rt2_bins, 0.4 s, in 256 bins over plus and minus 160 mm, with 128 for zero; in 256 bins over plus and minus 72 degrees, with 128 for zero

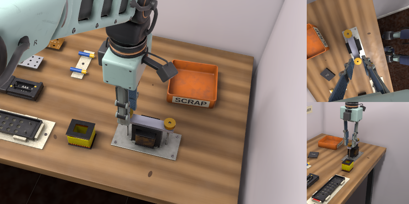R 528 -84 104, -1 0 -100, -99 -12 1, 31. Camera 117 -292 727, 57 21 -79, 41 -91 6

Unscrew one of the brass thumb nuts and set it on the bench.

0 128 128 128 128 128 42 198
